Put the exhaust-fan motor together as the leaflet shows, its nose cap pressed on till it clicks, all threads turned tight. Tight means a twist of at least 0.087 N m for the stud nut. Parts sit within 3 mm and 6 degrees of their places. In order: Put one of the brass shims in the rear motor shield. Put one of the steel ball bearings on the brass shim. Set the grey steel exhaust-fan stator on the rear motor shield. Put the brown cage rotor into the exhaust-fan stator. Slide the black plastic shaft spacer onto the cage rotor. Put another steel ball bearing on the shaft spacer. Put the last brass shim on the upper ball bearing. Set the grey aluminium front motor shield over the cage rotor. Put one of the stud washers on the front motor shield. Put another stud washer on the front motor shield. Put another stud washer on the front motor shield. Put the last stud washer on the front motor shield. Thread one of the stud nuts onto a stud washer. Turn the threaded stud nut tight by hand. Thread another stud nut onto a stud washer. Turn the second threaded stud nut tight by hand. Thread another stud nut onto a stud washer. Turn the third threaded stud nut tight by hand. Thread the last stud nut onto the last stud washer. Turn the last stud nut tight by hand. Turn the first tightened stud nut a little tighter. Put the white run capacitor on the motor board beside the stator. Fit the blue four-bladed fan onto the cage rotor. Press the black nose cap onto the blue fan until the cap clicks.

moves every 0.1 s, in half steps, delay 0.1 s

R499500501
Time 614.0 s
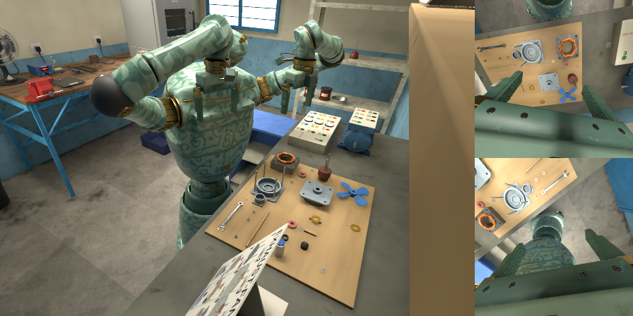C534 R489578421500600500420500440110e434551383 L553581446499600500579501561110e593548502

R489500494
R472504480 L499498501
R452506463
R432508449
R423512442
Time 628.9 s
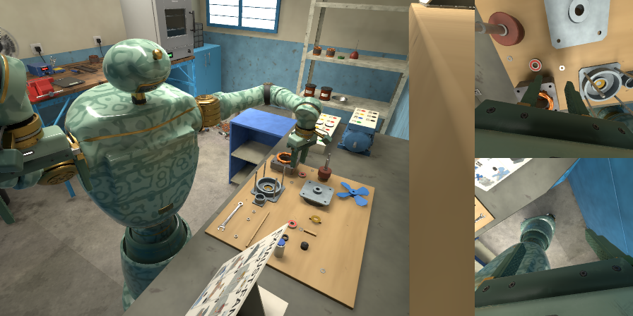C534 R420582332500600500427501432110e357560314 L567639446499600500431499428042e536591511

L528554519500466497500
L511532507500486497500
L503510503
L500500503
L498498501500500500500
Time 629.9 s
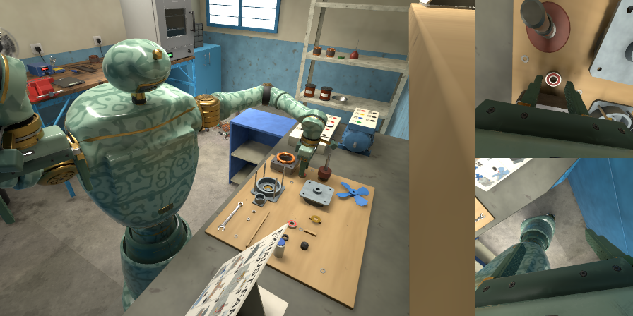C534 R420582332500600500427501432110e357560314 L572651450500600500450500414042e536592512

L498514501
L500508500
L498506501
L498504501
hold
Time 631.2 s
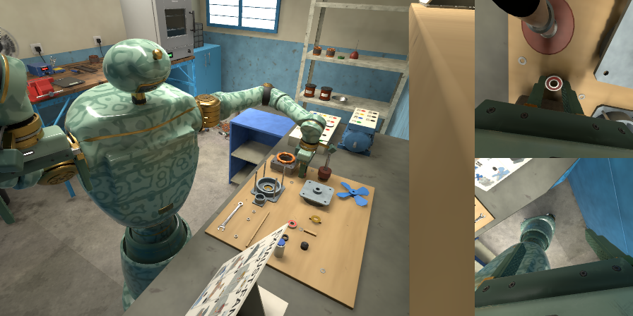C534 R420582332500600500427501432110e357560314 L572653450500600500450500413031e536592512

L491436495
L480422488
L467424478
L451432468
L438440460
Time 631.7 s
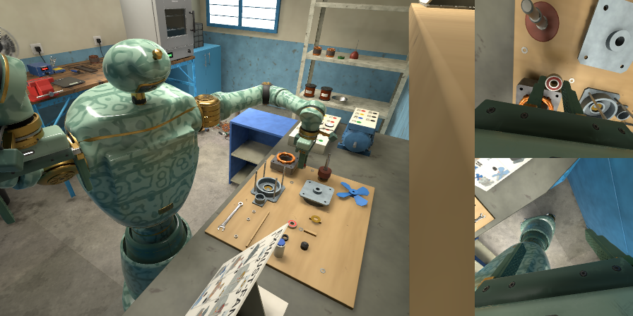C534 R420582332500600500427500432110e357560314 L567636447500600500450500414031e537591511

L431444458
L429450457
L428466455
L428484455
L436512462
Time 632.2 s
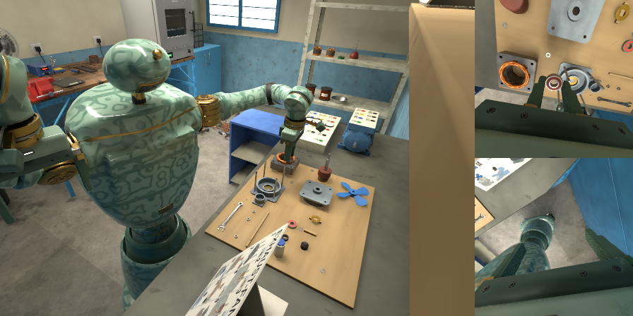C534 R420582332500600500427500432110e357560314 L548624435501600501450501414031e542589503

L447540468498500501500
L457566475
L467580481e506512488
L477572488
L488554494
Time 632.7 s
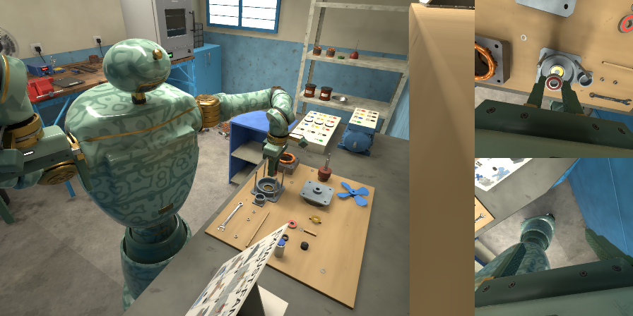C534 R420582332500600500427500432110e357559314 L536639428500600501450501414031e545591498

L494530499
L497508500
hold
hold
L498502501
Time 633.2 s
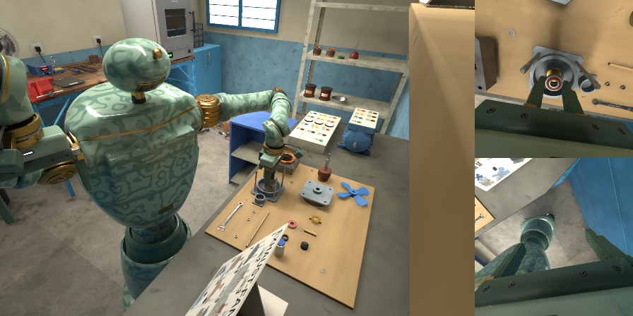C534 R419582332500600500427501432110e357559314 L535644427500600500450500413031e545593498

L498506501
L498510501
L500510500
L498510501
L498510501
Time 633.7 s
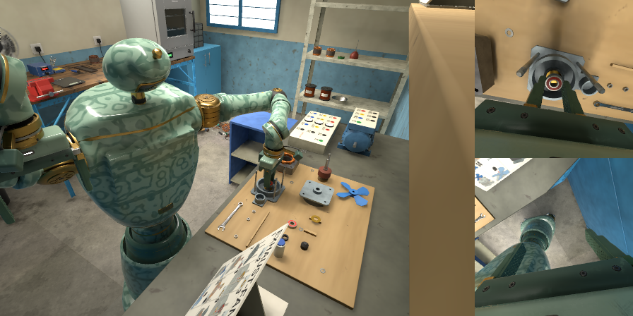C534 R420582332500600500427501432110e357559314 L535647427500600500450500414031e545593498

L500510500
L500510500
L498510501
L498510501
L500508500500500500510
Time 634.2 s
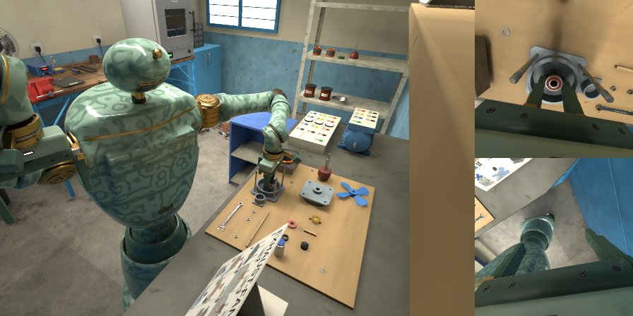C534 R420582332500600500427501432110e357559314 L535650427500600500450500413031e545594498

hold
hold
hold
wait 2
L500492500
L498484501
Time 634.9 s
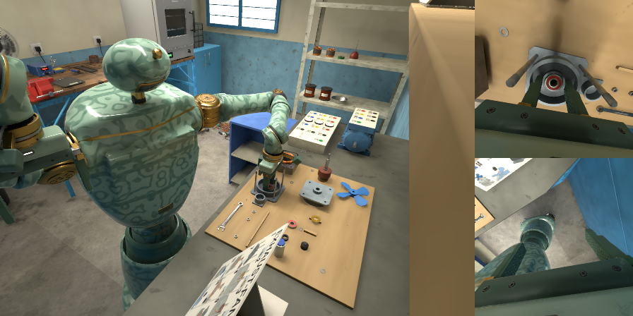C534 R420582332500600500427501432110e357559314 L535650427500600501450500413041e545594498

L495484504
L494488505
L491494505
L491498505
hold
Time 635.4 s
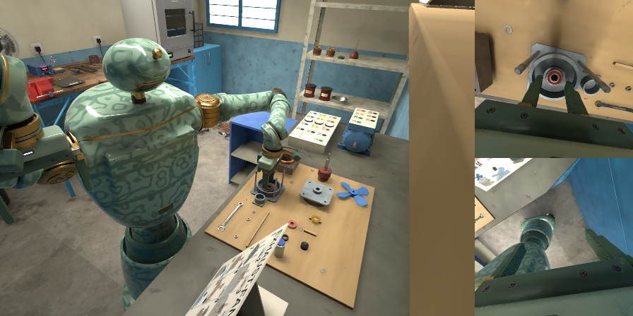C534 R420582332500600500427501432110e357559314 L533648428500600500450500413041e544593499

hold
L498500501500500500460
hold
hold
hold
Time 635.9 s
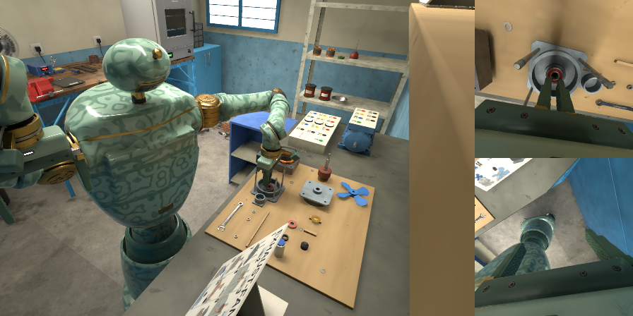C534 R420582332500600500427501432110e357559314 L533648428500600500450500413000e544593499

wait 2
L500502500
L500506500
L498510501
L498510501
L501510502
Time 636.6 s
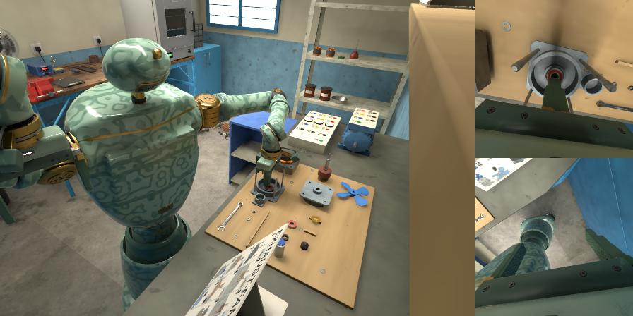C534 R420582332500600500427501432110e357559314 L533649428500600500450500413000e544594499

L501508502
L500504500
hold
hold
L500494500
L500486500
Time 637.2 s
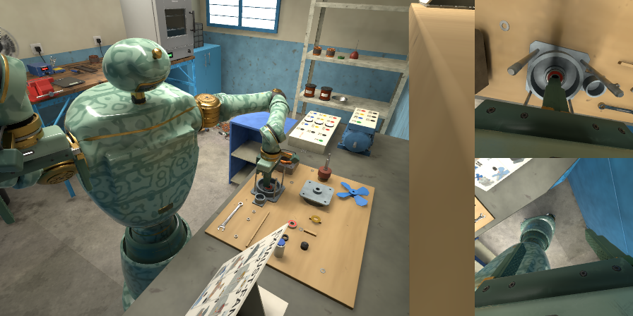C534 R419582332500600500427501432110e357559314 L533650428500600500450500413000e544594499

L498480501
L498478501
L500486500
hold
hold
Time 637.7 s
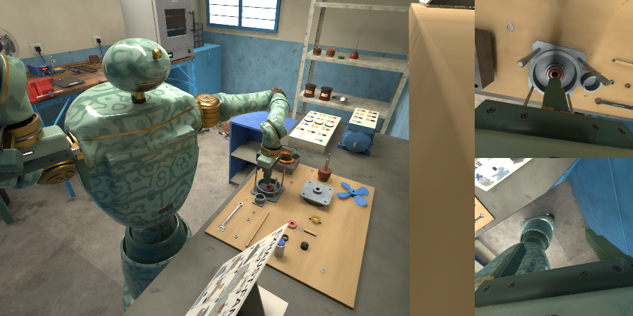C534 R419582332500600500427501432110e357559314 L533646428500600500450500413000e544593499

hold
L510474515
L521448532
L534446552
L545458569500500500540
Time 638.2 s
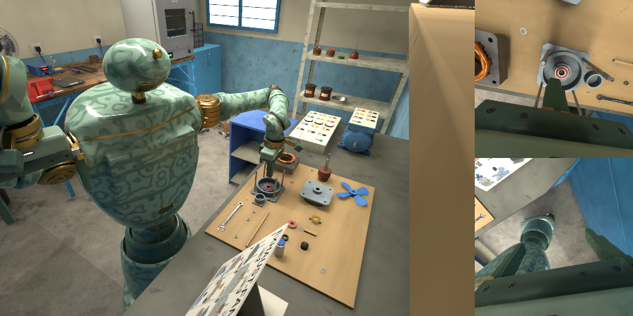C534 R419582332500600500427501432110e357559314 L538638435500600500450500414000e540591507

L551472580500500500540
L555484584501500502540e444502565
L557490587503500500540e446506554
L555494584502500499540
L541510564502500499531
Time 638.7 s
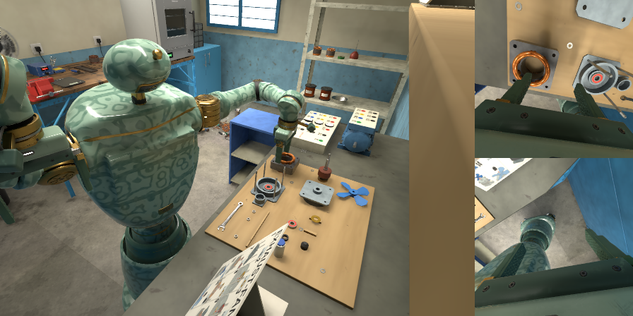C534 R420582332500600500427501432110e357560314 L552633457499600499450499414090e525590523

L525524541
L512520518
hold
hold
hold
L500522500
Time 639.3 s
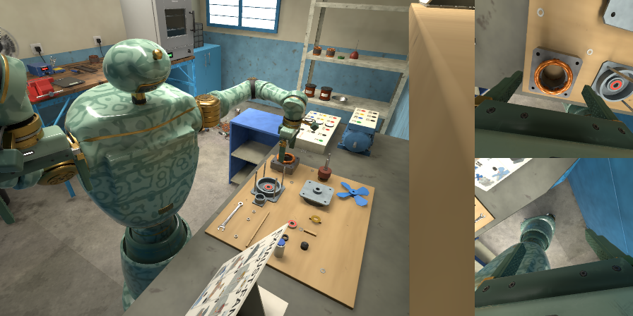C534 R419582332500600500427501432110e357560314 L556637462500600500450500414110e521590525

L500542503
L500542503
L500532500
L499524498
L498516501
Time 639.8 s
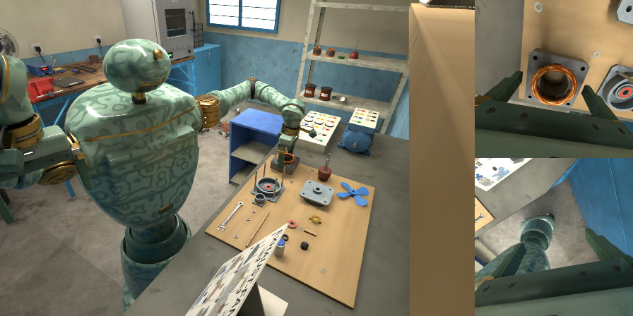C534 R420582332500600500427501432110e357560314 L556646462500600500450500414110e521591525

L498510501
L498506501
L500504500
hold
hold
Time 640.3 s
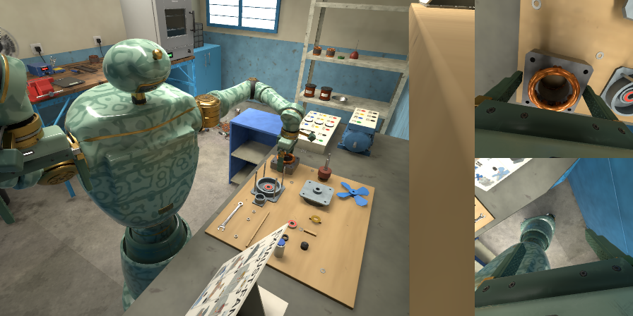C534 R420582332500600500427501432110e357560314 L556648463500600500450500414110e521591525

L500498500500502500460
L500498500500502500460
L498500501500500500460
L498500501500500500490
L498500501500500500490
L498500501500500500490
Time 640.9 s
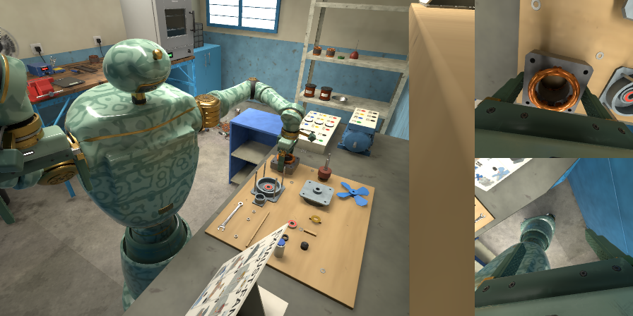C534 R420582332500600500427501432110e357560314 L556648463500600500449500414096e521591525

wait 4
L495468494e505508496
L487438484e509502492
L481416467e518494488
L469404455e531494478
L467404449
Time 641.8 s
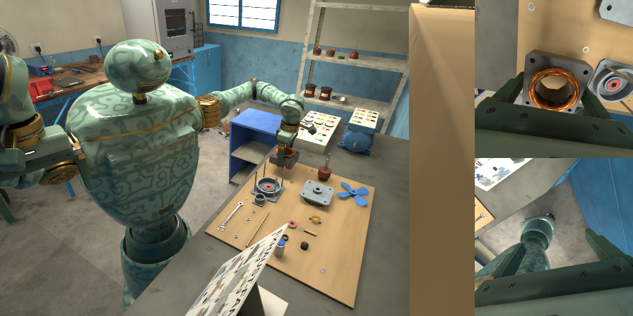C534 R420582332500600500427500432110e357560314 L551634457499600501449500414096e525591522

L467412449
L464424449499500498500
L461434444
L456448435
L451464429
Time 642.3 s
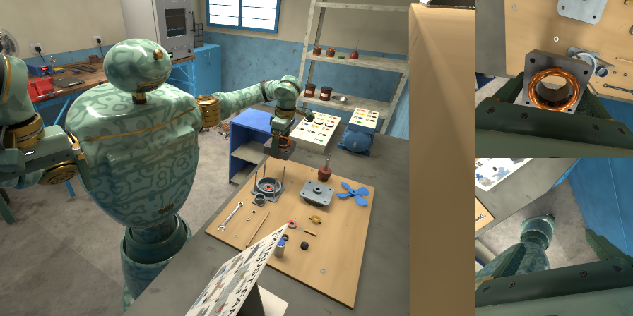C534 R420582332500600500427500432110e357559314 L541617442500600501449501414096e538588509

L450476428
L454486437e540490432
L467508459497500500500e520496458
L485526484
L495518497
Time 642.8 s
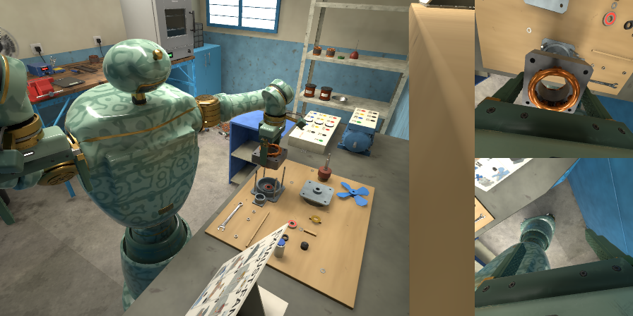C534 R420582332500600500427500432110e357559314 L532620429500600500449500414096e546588496

hold
hold
hold
hold
hold
L500490500
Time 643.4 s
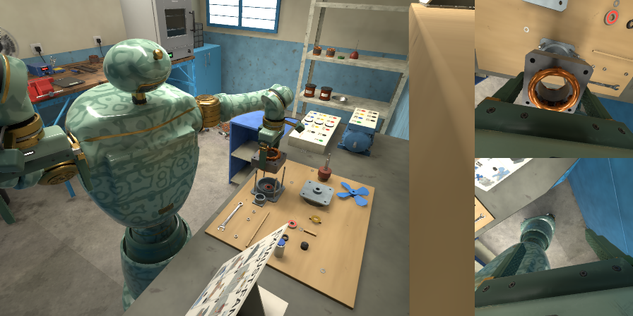C534 R420582332500600500427500432110e357560314 L532621429500600500449500414096e546589496

L503492497
L507492497
L507492497
L507492497
L505496496
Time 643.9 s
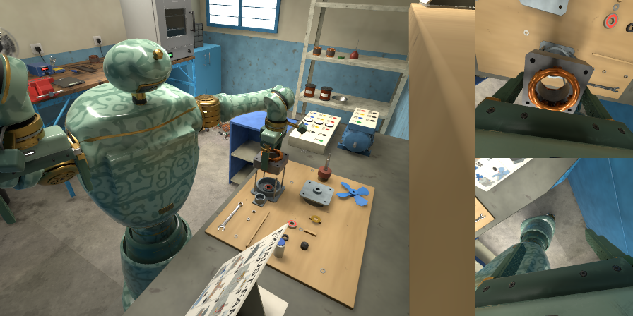C534 R420582332500600500427500432110e357560314 L534622428500600500450500414096e546589495

L500498497
L497500500
L497500503
L497498503
L498498501
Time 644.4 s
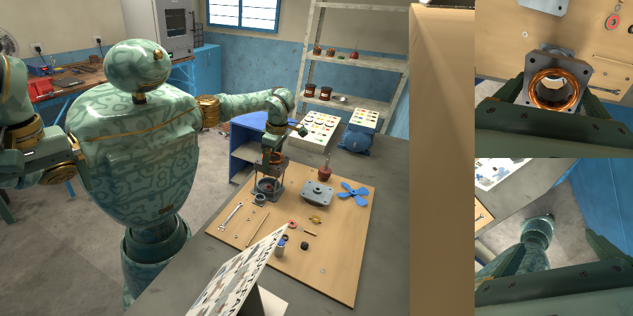C534 R420582332500600500427500432110e357560314 L535625427500600500449500414096e546590496

L497500500
L497500500
L498500501500502500500
L497496503
hold
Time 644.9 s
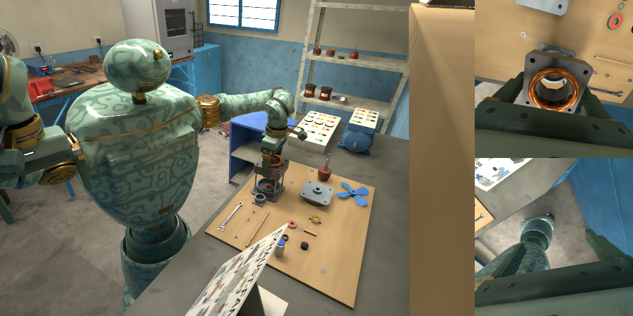C534 R420582332500600500427500432110e357560314 L535628427500600500449500414096e546591496

hold
hold
L497502500
L497518500
L498534501
L498542501
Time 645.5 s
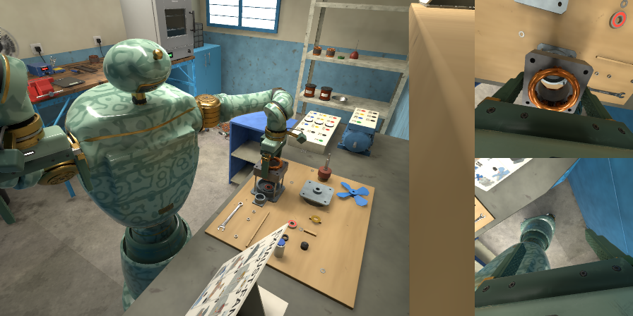C534 R420582332500600500427500432110e357560314 L535634427500600500449500414096e545592497

L497540503
L497528503
L498516501
L498508501
L496504501
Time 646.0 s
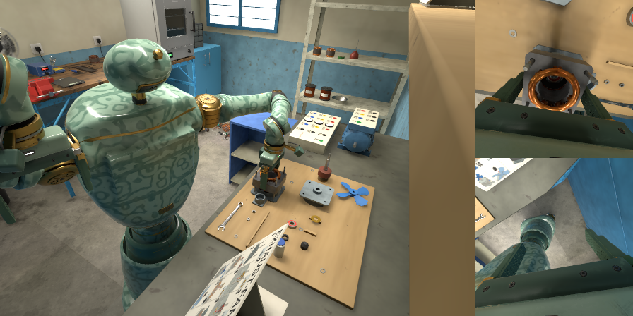C534 R420582332500600500427500432110e357560314 L535644427500600500449500414096e545595499

L496508501500500500512
hold
L498502501
hold
hold
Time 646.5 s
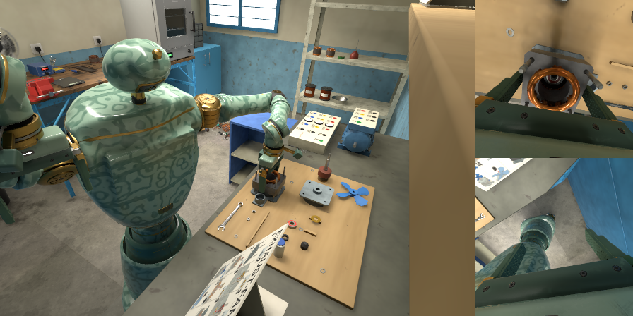C534 R420582332500600500427501432110e357560314 L535645427500600500449500414108e545595499

hold
L498466501
L501432502
L511422504
L526426507
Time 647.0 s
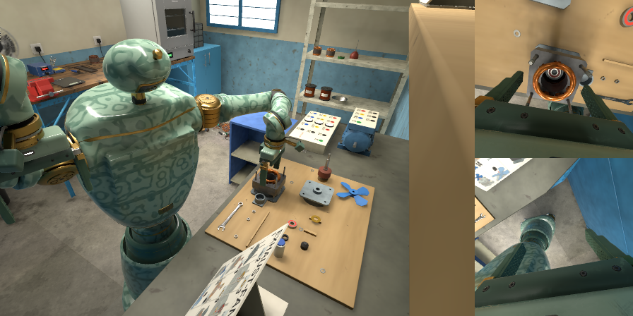C534 R419582332500600500427501432110e357560314 L536634428500600500449500414108e545593498

L547440514
L565456520502500499460
L578472527502500499460
L588482530502500499460
L593488530502500499465
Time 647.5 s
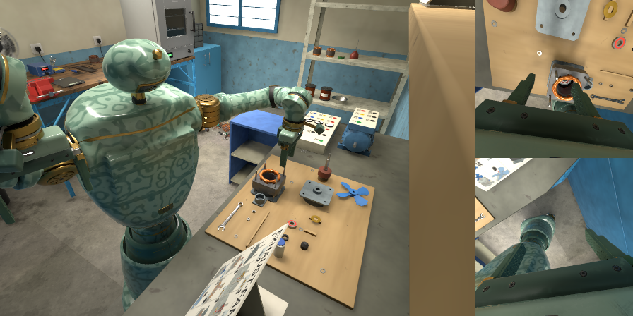C534 R419582332500600500427501432110e357560314 L554623433500600500449500414066e543590501

L595488532
L595488532
L593488530
L593490530
L588492530
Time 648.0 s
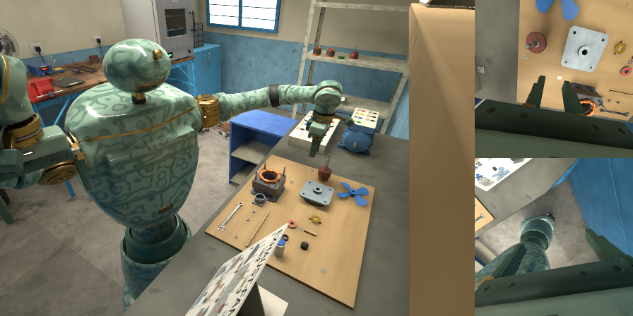C534 R420582332500600500427501432110e357560314 L582620442499600500449499414033e544589499

L574500525
L555506517
L530506512
hold
L501500502502498499500
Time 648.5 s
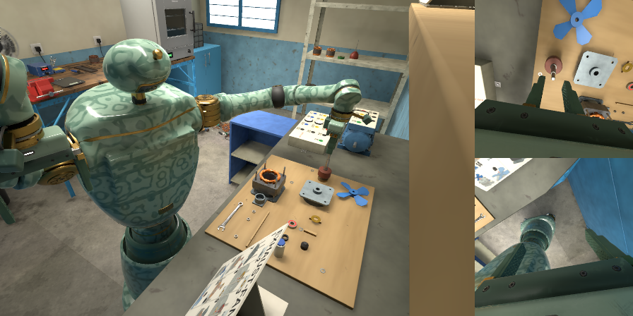C534 R420582332500600500427501432110e357560314 L592620446500600500449500414033e546589496

hold
hold
L499530498
L500558497
L500558497
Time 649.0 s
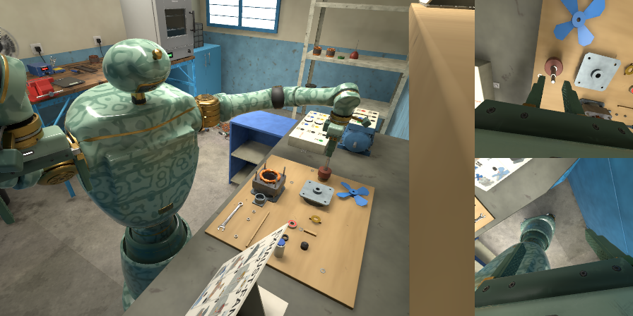C534 R419582332500600500427501432110e357560314 L592627445500600501449500414033e546591497

L500544500
L498532501499500498500
L498522501
L498514501
L500510500
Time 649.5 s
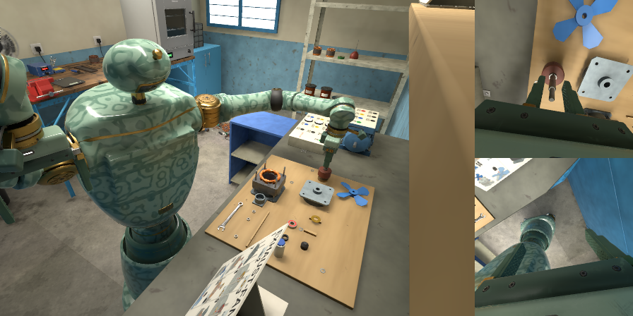C534 R420582332500600500427501432110e357560314 L592636445500600500450500414033e545593498

L500504500
hold
hold
L498498501500500500468
hold
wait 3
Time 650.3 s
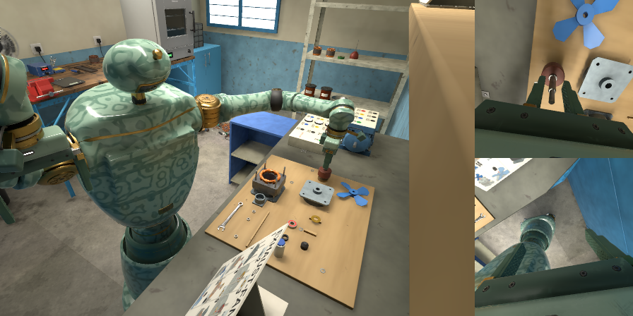C534 R420582332500600500427500432110e357560314 L592636445500600500450501414012e545593498

hold
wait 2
L499464498
L492430496
L463424489
L433438480
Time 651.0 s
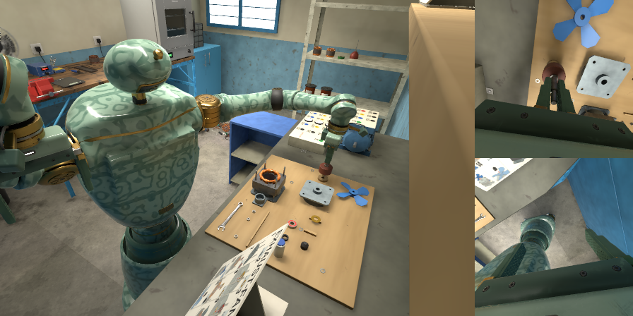C534 R420582332500600500427500432110e357560314 L590628444500600500450501414012e545591498

L415446473
L407444470
L402446471498500501500
L402448471
L402452471e507478489
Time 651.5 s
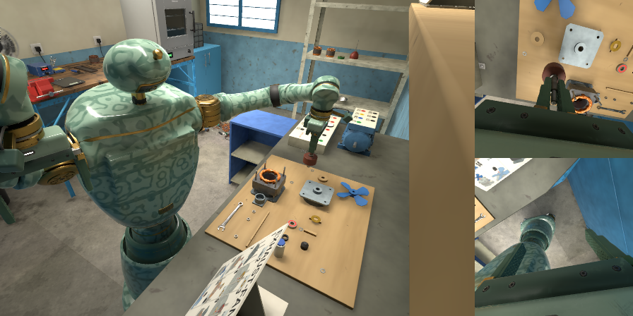C534 R420582332500600500427500432110e357559314 L566614437501600500449501414012e545588499

Re500500500 L404456469e504470486
L408476471e507478484
L412502473e508496481
L421532478e507508484
L434552481
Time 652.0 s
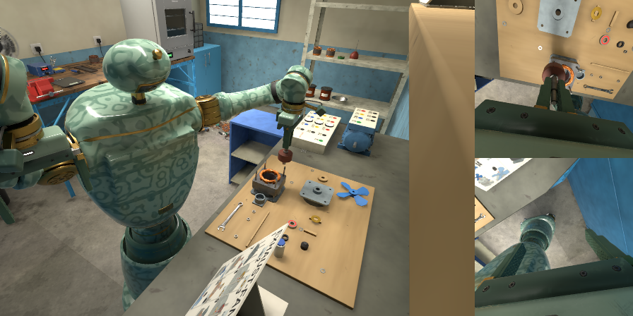C534 R420582332500600500427500432110e357559314 L542610429501600500449501414012e546585494

L458560490
L482554497
L496530501498500501500
L498506501
hold
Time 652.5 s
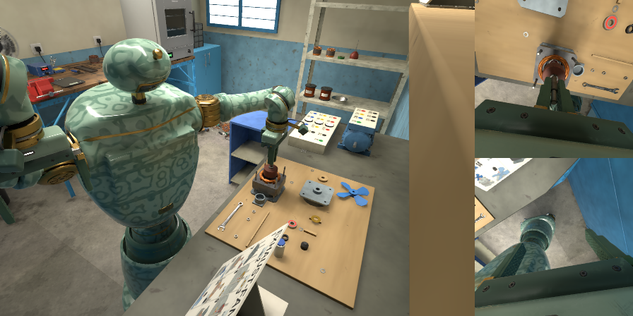C534 R420582332500600500427500432110e357559314 L535623427500600500449500414012e546589495

hold
L498498501
L498502501
L498506501
L498508501
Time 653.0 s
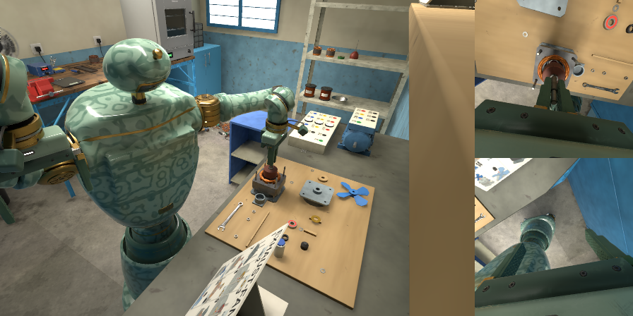C534 R420582332500600500427501432110e357559314 L535624427500600500449500414012e546589495

L500506503
L500506503
L498508501
L497508500
L498506501
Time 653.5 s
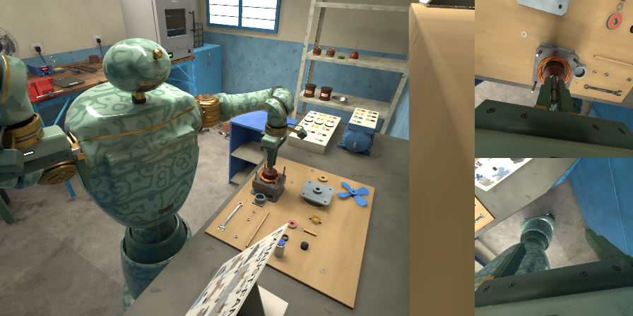C534 R420582332500600500427501432110e357559314 L535627427500600500449500414012e546590496

L498506501
L498508501
L498508501
L498508501
L498506501
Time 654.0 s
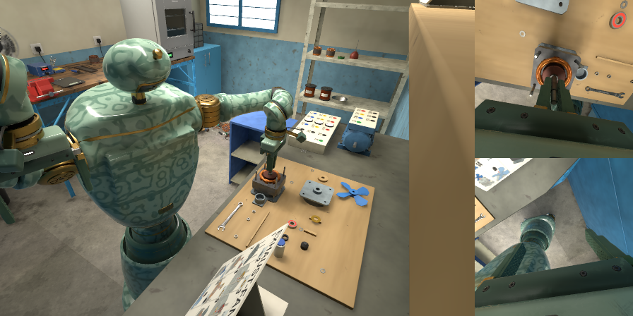C534 R420582332500600500427500432110e357559314 L535630427500600500449500414012e545591497

L498506501
L498508501
L498508501
L498506501
L498506501
